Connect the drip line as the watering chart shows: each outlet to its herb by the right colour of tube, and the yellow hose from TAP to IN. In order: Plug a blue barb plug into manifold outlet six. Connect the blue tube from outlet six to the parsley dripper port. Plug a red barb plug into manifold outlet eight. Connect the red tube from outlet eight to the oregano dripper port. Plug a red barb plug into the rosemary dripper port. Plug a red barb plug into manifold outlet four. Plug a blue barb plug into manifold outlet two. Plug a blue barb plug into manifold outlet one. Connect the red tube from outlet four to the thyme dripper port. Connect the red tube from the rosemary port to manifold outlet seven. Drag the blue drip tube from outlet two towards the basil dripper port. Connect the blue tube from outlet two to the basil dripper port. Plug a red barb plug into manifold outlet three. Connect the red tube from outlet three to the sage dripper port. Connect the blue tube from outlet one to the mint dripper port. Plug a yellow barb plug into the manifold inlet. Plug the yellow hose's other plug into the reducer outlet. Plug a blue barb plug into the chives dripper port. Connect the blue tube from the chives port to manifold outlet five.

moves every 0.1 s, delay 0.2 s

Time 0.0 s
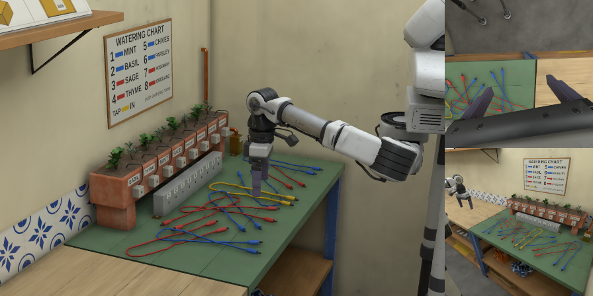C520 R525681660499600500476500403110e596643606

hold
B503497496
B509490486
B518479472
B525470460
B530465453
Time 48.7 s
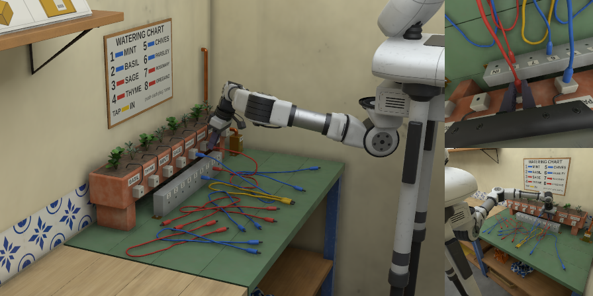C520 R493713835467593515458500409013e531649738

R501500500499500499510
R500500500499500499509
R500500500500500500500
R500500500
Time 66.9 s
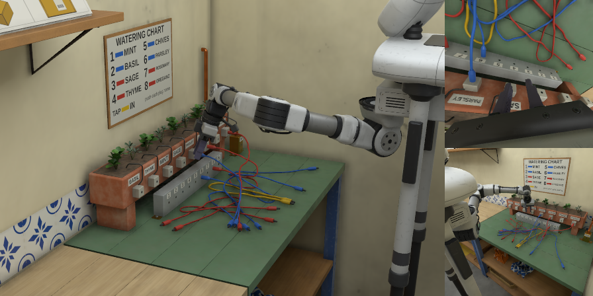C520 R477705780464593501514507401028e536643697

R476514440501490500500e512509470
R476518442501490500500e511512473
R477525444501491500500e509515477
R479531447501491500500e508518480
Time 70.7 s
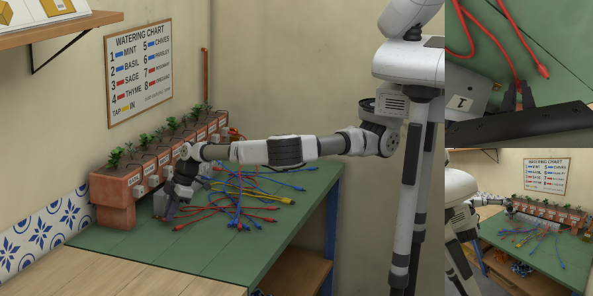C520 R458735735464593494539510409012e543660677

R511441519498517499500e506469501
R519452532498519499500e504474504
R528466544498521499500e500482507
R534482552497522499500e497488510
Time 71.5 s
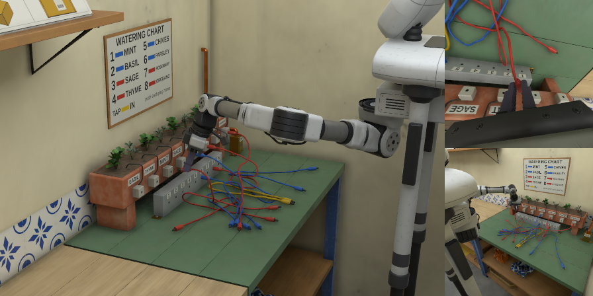C520 R476705762466594507489503401012e543644682

R521547532499518500500e487522513
R508553521499513500500
R498550514499509500500
R491538510
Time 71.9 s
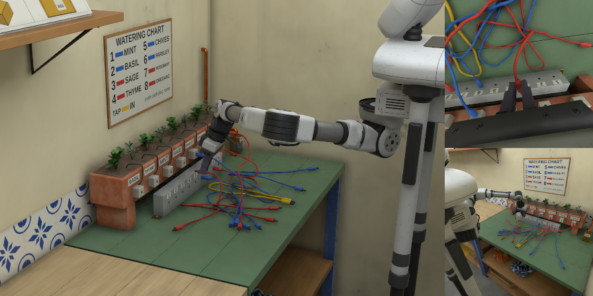C520 R488720778469594513462500407012e538652688

R488524507
R491510504
hold
hold
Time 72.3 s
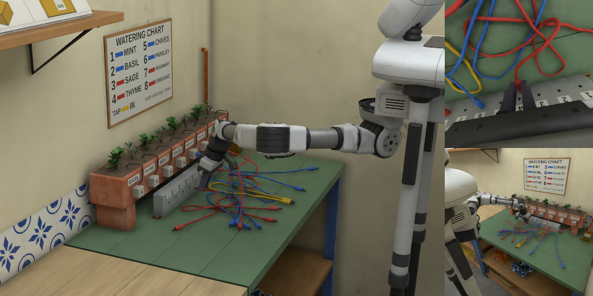C520 R484733782469594514457500410012e535659692

hold
hold
hold
hold
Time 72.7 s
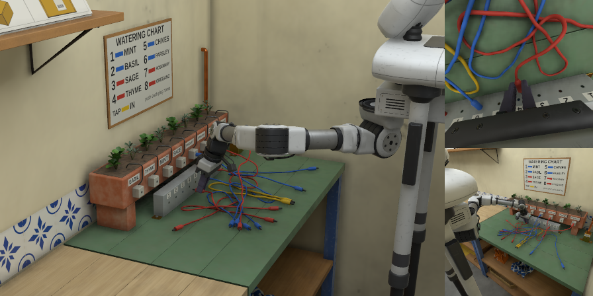C520 R484734782469594514458500409012e535660692

R496499508501500501500e497497508
R493498515501500502500
R493498514
R494499507
R494500503
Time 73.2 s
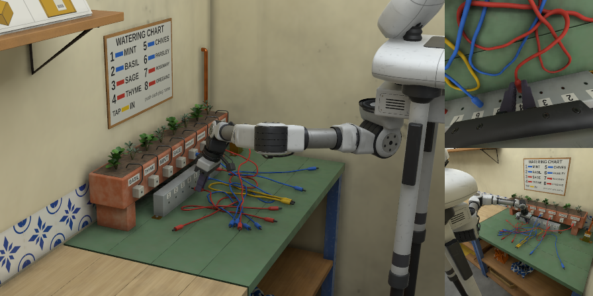C520 R482733786468594515458500409012e534659696

R493500502
R492500503
R490499505
R489500505
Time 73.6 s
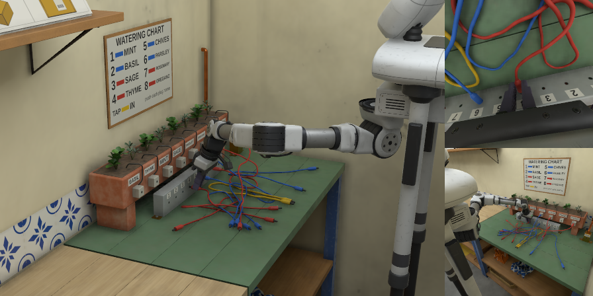C520 R480733787468594515458500409012e533660698

R488500506
hold
hold
hold
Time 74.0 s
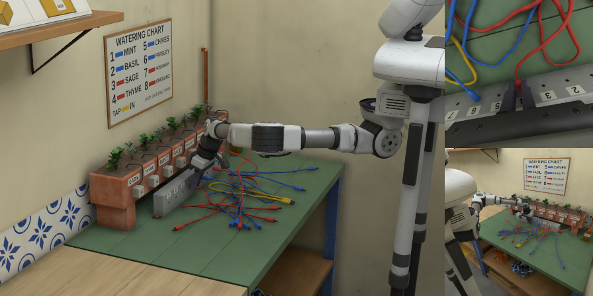C520 R478733788470594514458499409013e532661700

R497499502
R501499500
R502499500
hold
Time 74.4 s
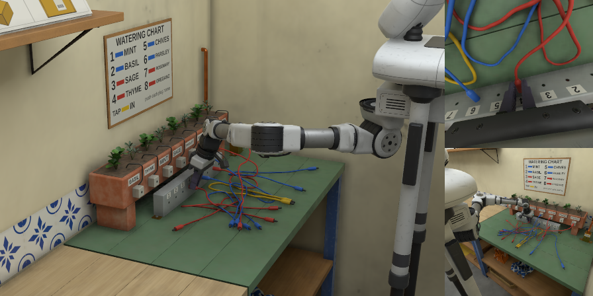C520 R478733788469594514458499409012e533661699

hold
R501499501500500500510
R500499501500500500509
hold
hold
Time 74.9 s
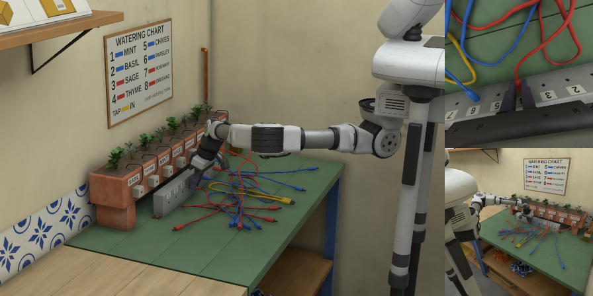C520 R478733788467593514458499409012e533661699

hold
hold
hold
hold
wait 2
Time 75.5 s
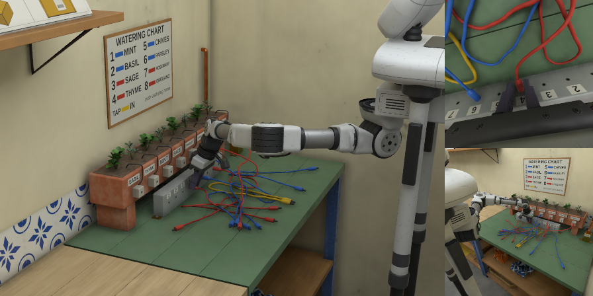C520 R478733789467593515458500409021e533661699

R500500499
hold
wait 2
R505490496e503489495
R511481490500498500500
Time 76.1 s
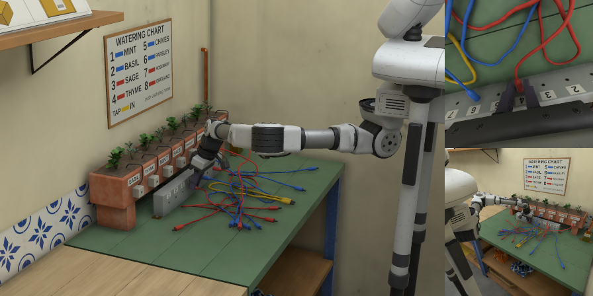C520 R478733788467593515458500409021e533661699

R521478476500487500500
R528484463500474500500
R529491457500465500500e514482477
R525497457500460500500e512484482
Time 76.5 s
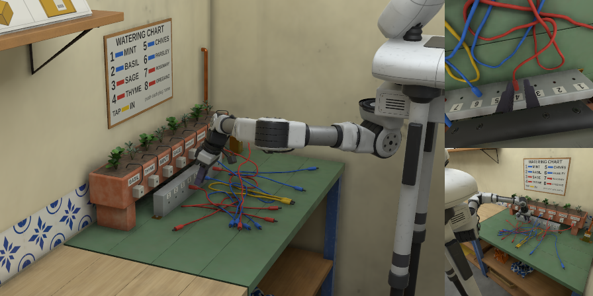C520 R485726779465593509474500403021e537654691

R521500458500458499500e509489488
R519501460500457499500e507494490
R518502461500457500500e506496491
R518502462500457500500e506497491
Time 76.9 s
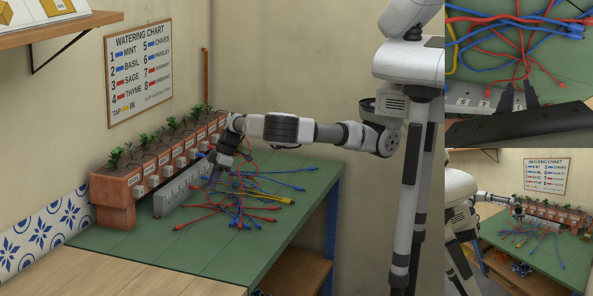C520 R494725762467594490531501405021e541649685

R519503460500458499500e507499490
R520505459499458499500e509501485
R521508457499461500500e512503481
R521511458500465500500e515505478
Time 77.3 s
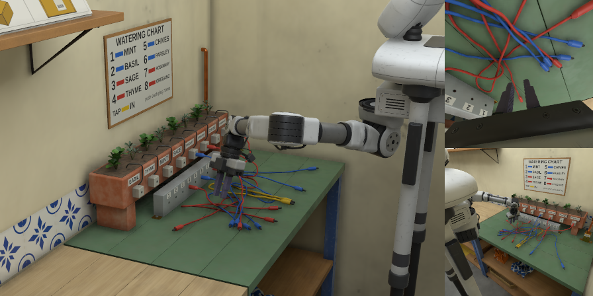C520 R501726745479594473580500440021e544648679

R517513466500476500500e514505480
R511513477500488500500
R506509489500496500500
hold
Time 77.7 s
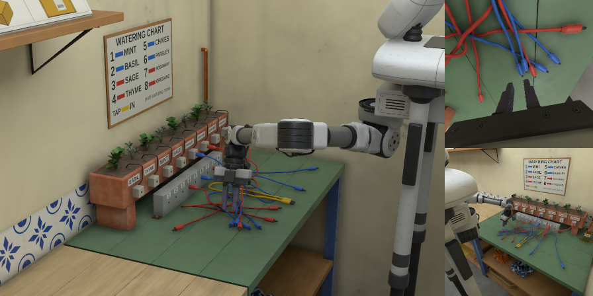C520 R507731732490594468596501471021e548650672

hold
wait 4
R498504494500499500496
R497509489
R498514489500498499500
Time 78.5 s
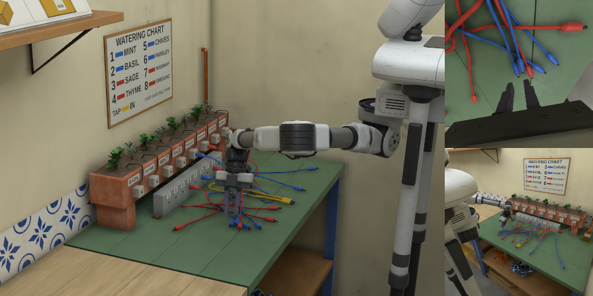C520 R508732730490594468596501473021e550651670

R499517494
R499519498500498500500
R500518502e495508504
R502511509500499500500
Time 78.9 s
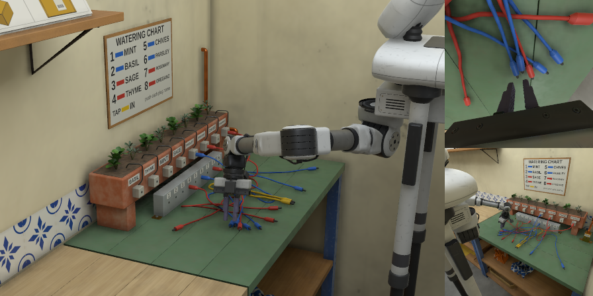C520 R507738726492594467597500475017e550655669

R503503515
R504500516
R503500513
hold
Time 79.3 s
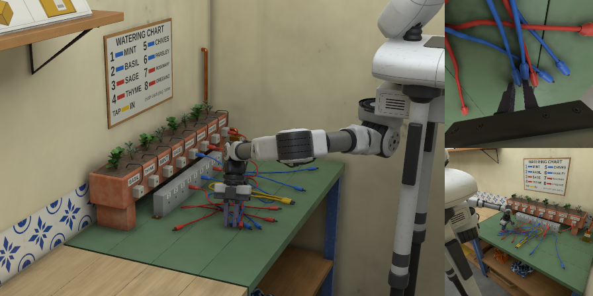C520 R508742731492594467597500476017e547657672

R500500503
hold
hold
hold
